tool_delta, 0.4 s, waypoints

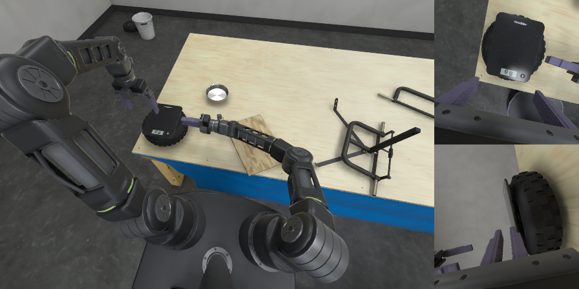R -173 725 545, -96 9 26, 8 100 -2, 16. L -320 567 493, 0 100 0, 98 0 -17, 110. Camera 847, 0 87 48, 100 0 0

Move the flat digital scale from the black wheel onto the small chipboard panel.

R499517510507501500500 L500500500
